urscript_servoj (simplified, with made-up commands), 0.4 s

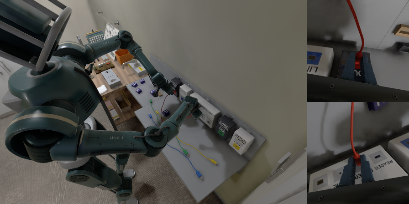R joints 66 4 -85 50 72 -48 29, 615 42 97, 32 37 -87, -33 91 26, 12. L joints 88 38 -124 95 -132 59 -83, 537 261 96, 44 25 -86, -33 94 10, 13. Torso joints 478. Base. Camera 331 -515 821, 7 70 -71, 97 -20 -11
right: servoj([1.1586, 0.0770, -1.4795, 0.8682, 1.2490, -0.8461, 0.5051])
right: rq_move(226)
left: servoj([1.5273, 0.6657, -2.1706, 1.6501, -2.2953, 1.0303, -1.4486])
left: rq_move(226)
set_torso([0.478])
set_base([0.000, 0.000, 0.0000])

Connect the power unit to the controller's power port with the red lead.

right: servoj([1.1585, 0.0217, -1.4577, 0.7527, 1.2737, -0.8249, 0.4303])
right: rq_move(255)
left: servoj([1.5174, 0.6567, -2.1671, 1.5802, -2.2888, 0.9975, -1.4797])
left: rq_move(255)
set_base([0.000, 0.000, 0.0002])
